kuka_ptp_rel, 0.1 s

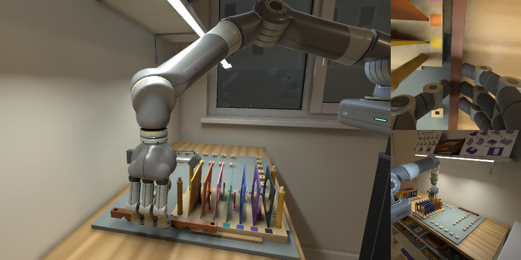R joints 8 69 40 68 -64 67 -57, 728 159 62, 0 0 -100, 24 97 0, 10, tips 0 -19 175, 30 14 178, 0 15 178, -30 14 178. Torso joints 833. Base. Camera 652 612 361, -3 -98 -21, -100 3 1

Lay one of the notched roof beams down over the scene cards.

PTP_REL {A1 0.77, A2 -2.01, A3 0.95, A4 1.33, A5 -0.02, A6 1.30, A7 -0.23}
GRIP(0.0)
